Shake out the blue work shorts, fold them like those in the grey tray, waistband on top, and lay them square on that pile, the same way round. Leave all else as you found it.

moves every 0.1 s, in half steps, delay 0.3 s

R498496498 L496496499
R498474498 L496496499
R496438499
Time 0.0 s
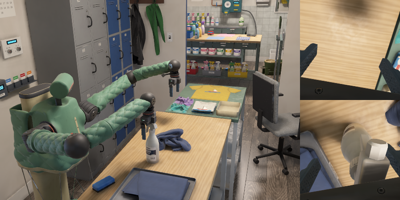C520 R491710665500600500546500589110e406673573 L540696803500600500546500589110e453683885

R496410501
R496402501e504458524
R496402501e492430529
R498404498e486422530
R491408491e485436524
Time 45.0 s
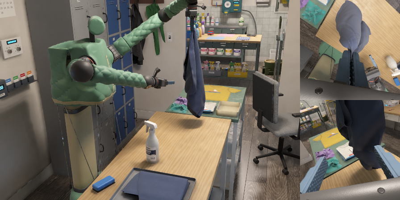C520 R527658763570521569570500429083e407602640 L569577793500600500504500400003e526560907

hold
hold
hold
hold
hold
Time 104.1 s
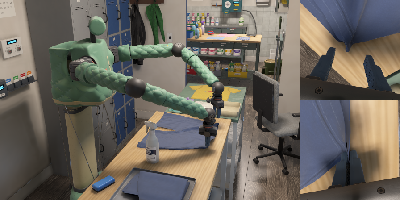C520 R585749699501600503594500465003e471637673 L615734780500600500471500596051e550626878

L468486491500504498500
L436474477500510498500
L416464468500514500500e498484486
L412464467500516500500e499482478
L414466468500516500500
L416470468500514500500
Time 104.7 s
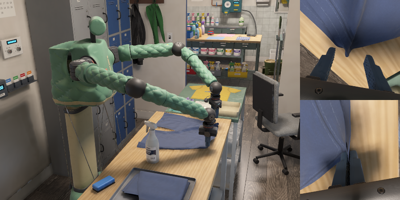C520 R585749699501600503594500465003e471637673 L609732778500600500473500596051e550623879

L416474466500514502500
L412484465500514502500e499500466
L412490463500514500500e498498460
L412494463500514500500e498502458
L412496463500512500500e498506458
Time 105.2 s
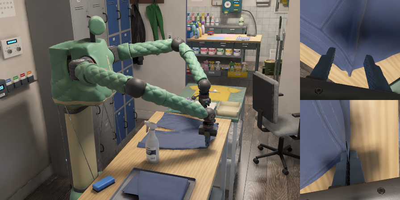C520 R585749699501600503594500466003e471636673 L587724769500600500487500599051e549615879

L411498461500512500500e497508454
L413496460500512500500e497510454
L412498463500514502500e497514452
L412496463500514502500e496514448
L414496464500514500500e495510450
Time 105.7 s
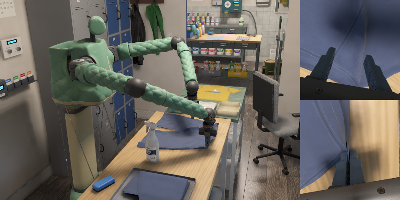C520 R585749699501600503594500465003e471636673 L565724758501600500498500600051e548610871

L414496462498512500500e494512446
L412498463498512500500e491512443
L411498461500514500500
L411498461500514500500
L414496462500514500500
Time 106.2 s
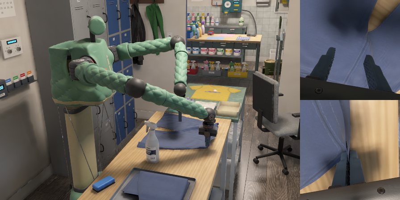C520 R585749699501600503594500466003e471636674 L543724748500600500510500599051e546609860

L412496463500512502500e487514441
L412498463500512502500e485514438
L412498463498514500500e482514436
L414498462498514500500
L414496462500512500500
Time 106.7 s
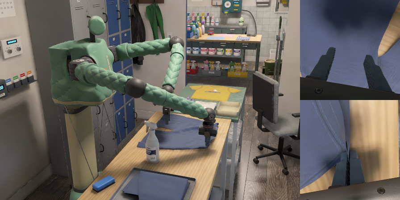C520 R585749699501600503594500465003e471636674 L521724737500600500522500598051e543608846

L416504462500510500500
L419514461500508500500e476530431
L423530461500506500500e473536429
L430538462e474542433
L428546462e472552431
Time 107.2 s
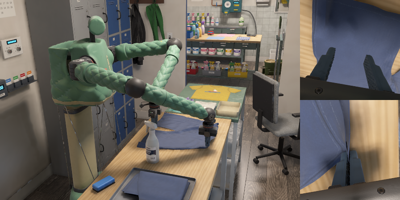C520 R585749699501600503594500465003e472636674 L499724726500600500533500595051e538609830

L434544463e473550439
L454528476e479538457
L480508491
hold
hold
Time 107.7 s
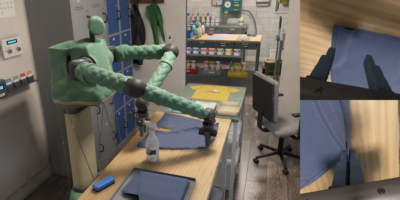C520 R585749699501600503594500465003e472637674 L480735715500600501535499594051e530616813

hold
L498498502
hold
hold
L500498502
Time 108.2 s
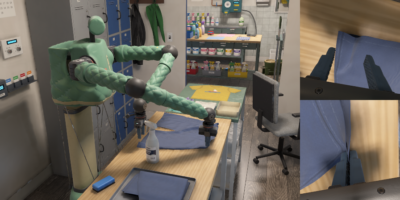C520 R585749699501600503594500466003e472636674 L478736714500600500535500594051e529617810

hold
hold
hold
L496514501
L494532499
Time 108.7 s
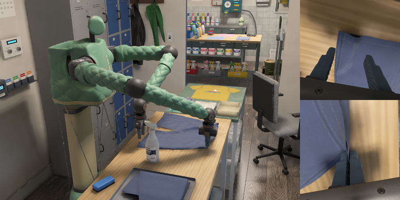C520 R585749699501600503594500465003e472636674 L478736714500600500535500594051e529618810

L493542497
L495542497
L496540499e494538487
L496538499
L496522501
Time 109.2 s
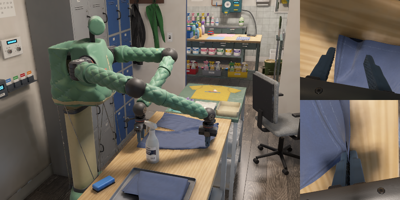C520 R585749699501600503594500465003e472636674 L478743713500600501535499594051e528622809

hold
L498496502
hold
hold
hold
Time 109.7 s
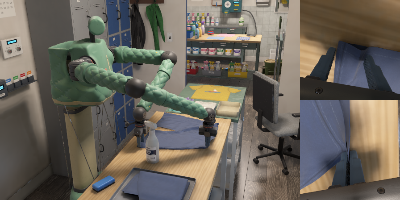C520 R585749699501600503594500465003e472637674 L477750713500600501535500594051e527627806

L498500502
L498502502
L498504502
L498504502
L498506502
L498506502
L498506502
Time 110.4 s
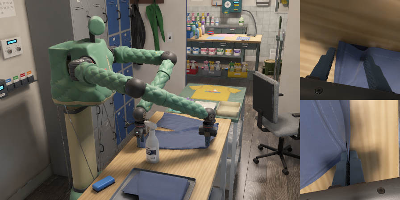C520 R585749699501600503594500465003e472637674 L477751712500600500535500594051e527628806

L498504502e505534505
L498504502e508544511
L499506504e511548517
L499508504e508542513
L498496502e499504496
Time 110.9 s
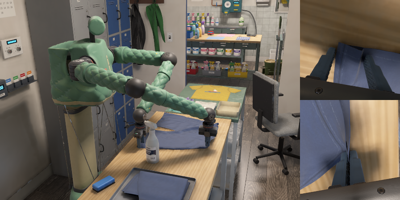C520 R585749699501600503594500466003e472637674 L477753712500600500535500594051e527630806

R496498503 L498496502
hold
hold
hold
hold
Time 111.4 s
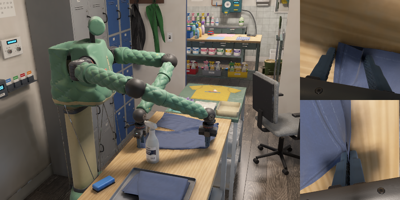C520 R585749699501600503594500465003e472637674 L477753712500600501535499594051e528632807

R498496502
L498500502
hold
L498500502
L498502502
hold
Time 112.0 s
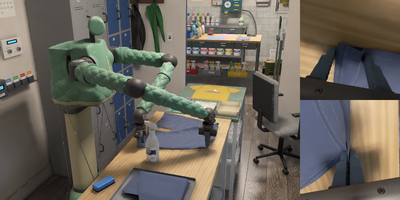C520 R585749699501600503594500465003e472637674 L477753712500600501535499594051e528632807

hold
hold
L501502506498500500490
L501502510498500500490
L502502512498500500490
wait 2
L499502504
hold
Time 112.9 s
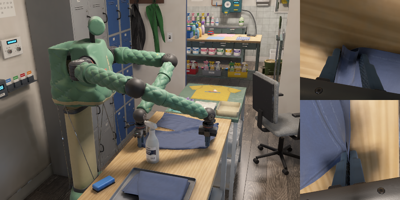C520 R585749699501600503594500465003e472637674 L477753714500600501535499594033e529632808

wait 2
L501502506500500500490
L502502512500500500490
L504502514500500500490
L501502510498498500490
L499502504498498500490
L498502502500500500496
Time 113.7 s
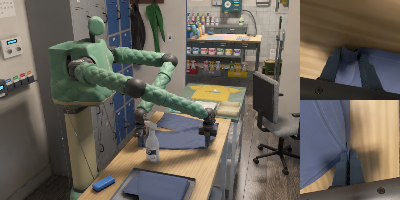C520 R585749699501600503594500465003e472637674 L478753714500600501535499594030e529632809

L498502502
hold
hold
hold
hold
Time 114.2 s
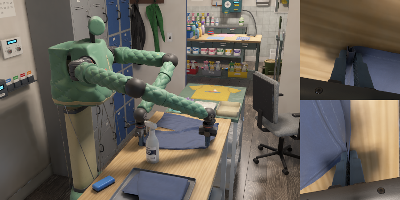C520 R585749699501600503594500466003e472637674 L478753715500600501535499594016e529632809

L499502506498500500492
L501502510498500500492
L502502512500500500492
L501502510500500500494
hold
hold
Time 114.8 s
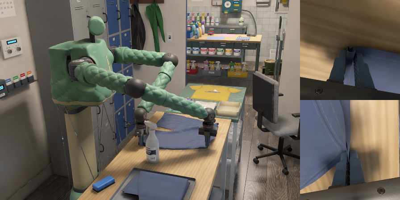C520 R585749699501600503594500465003e472637674 L478753716500600500535500594012e530632810

hold
hold
R498486502500514500500 L499488504500500500490
R498476502500528500500 L501474506
R499468504500534498500 L501460506
R497466507500534498500 L501452506e505482509
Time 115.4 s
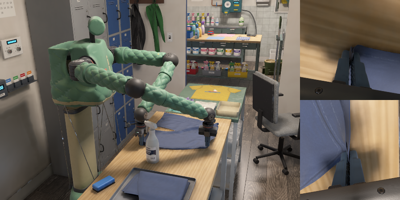C520 R585749699501600503594500465003e472637674 L479753716500600500535500594004e530632811

R497464508498536500500 L499446508e506474511
R499460510498536500500 L502444512498500500500e509476517
R502462514500536500500 L504444516e514478528
R504458514500536500500 L507438519498500502500e515476530
R503456518500536500500 L507434523498500502500e515470534
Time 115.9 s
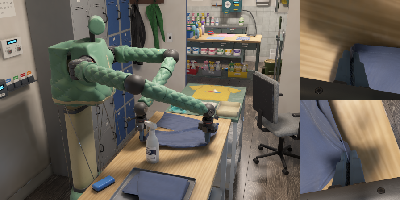C520 R585741700502600502579500438003e471631673 L479742718500600500535500594004e532625813

R503454522500536500500 L508434529496500503500
R504452526500536500500 L511430535
R506452529498534500500 L512432541496500503500
R511452533498536500500 L517430546
R512454539500536500500 L520432552496500501500e522468569
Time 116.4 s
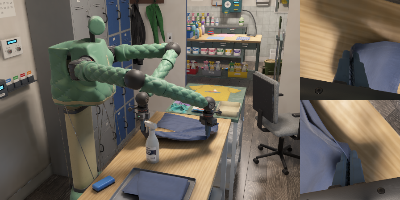C520 R586731704502600502555500417003e471624674 L482727723499600497535503594004e535614822

R512456543500536500500 L521436558496500503500e521468574
R513456547500536500500 L522436564494500503500e523472586
R516458550500534500500 L522442569494500503500e521478590
R516462554500534500500 L525446575494500503500
R517466558500536500500e540494549 L530450580494500503500
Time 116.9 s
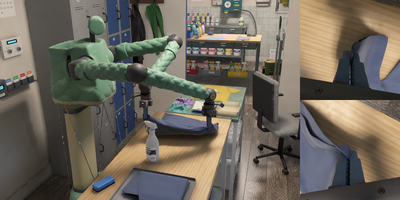C520 R589721713502600501526500403003e474616677 L487710736497600494535507593004e540603839

R519470562500536500500e542494554 L531456584494500503500
R522472564500536500500 L532462590494500503500
R522478566500536500500 L532468594494500503500
R522484567500536500500 L534476596492500503500e505510633
R522488567500534500500 L534484594492500503500e499512630
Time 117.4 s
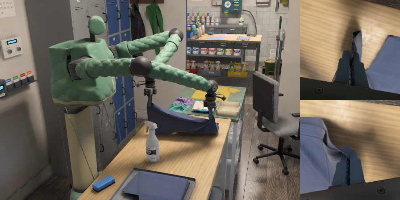C520 R593712727502600500495500400003e479609686 L494698755495599488535513593004e544596865

R522494569500536500500 L535492598492500503500e494520634
R524498565498536498500 L532500596492500503500e489530631
R524504567500536498500 L532506596492500503500
R524508565500536500500 L532514592492500503500
R521514562500536500500 L529522589492500503500
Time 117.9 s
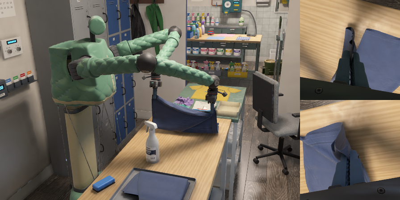C520 R600710744501600500464500407003e487607698 L503694780493598481534520592004e544596899

R521518558500534500500 L528528583492500503500e470544614
R518522552500534498500 L526534577492500503500
R517524548502536498500 L525540573492500503500
R517528546502536498500 L522546569492500503500
R517532544500536500500 L520548566492500503500e463550580
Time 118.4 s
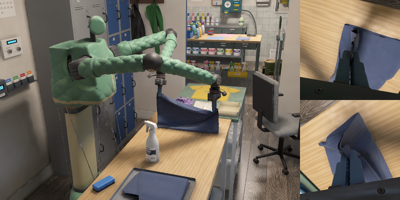C520 R606714761501600499437499422003e495610712 L512700804490596474534528590004e537605933

R514534540500536500500 L519552558492498503500e467544564
R513536536500536500500 L516556554492498503500
R510536529500534498500 L513556547492500501500
R508538525500534498500 L512556539492500501500
R507534519500536498500e518574540 L509556533492500503500
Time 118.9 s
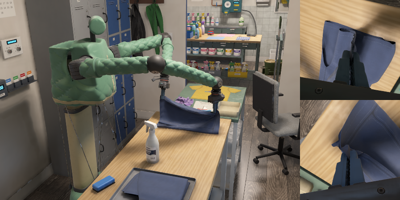C520 R611723773500600499415500447003e501617725 L518713821487593467532536588004e527617956

R507536517502536500500 L506554527492500503500
R504536512502536500500 L504554524492500503500e490530512
R504534512500536498500 L503554520494500503500
R503530510500534498500 L502548514494500501500
R501530508500534500500 L499546510494500501500
